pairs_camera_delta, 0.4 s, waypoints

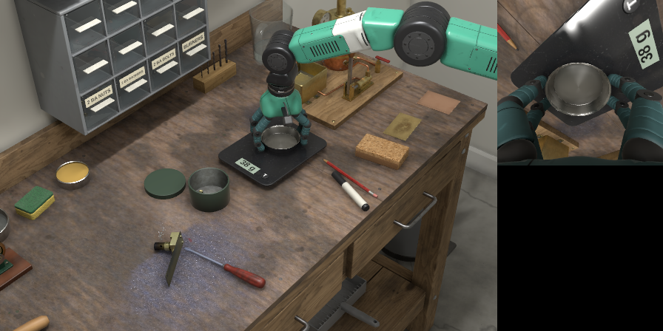R 73 -64 1810, 1 71 71, -98 14 -13, 86, tips 18 -55 147, 18 47 147, -18 48 147, -18 -52 147. Camera 1153, -3 -77 -64

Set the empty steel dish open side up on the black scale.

position x=+6 y=-46 z=-42 grip=+24 thumb thumb_x=+0 thumb_y=-8 thumb_z=-1 index index_x=+0 index_y=+16 index_z=-1 middle middle_x=+0 middle_y=+16 middle_z=-1 ring ring_x=+0 ring_y=-12 ring_z=-1
